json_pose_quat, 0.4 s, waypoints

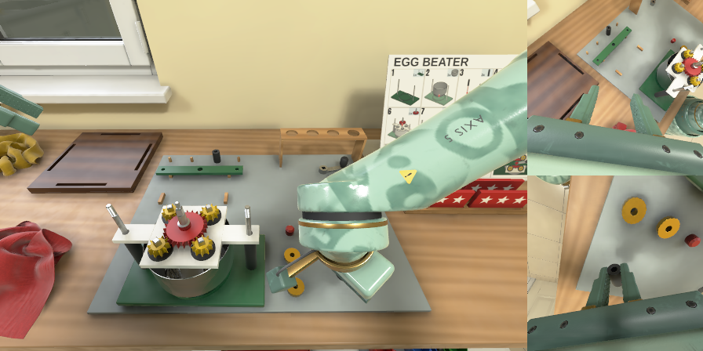R 383 -127 903, 20 -27 -94, 80 61 0, 18. L 540 367 1089, 30 -53 -79, -87 -48 0, 50. Base. Head 0 42. Camera 193 1 1278, 74 0 -67, 0 -100 0
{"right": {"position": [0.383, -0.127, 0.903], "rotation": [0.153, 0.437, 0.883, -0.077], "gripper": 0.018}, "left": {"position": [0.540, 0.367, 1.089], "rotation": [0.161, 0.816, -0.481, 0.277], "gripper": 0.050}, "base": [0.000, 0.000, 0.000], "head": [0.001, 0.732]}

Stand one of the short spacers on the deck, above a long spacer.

{"right": {"position": [0.379, -0.119, 1.003], "rotation": [-0.067, 0.423, 0.903, 0.023], "gripper": 0.000}, "left": {"position": [0.540, 0.366, 1.089]}}
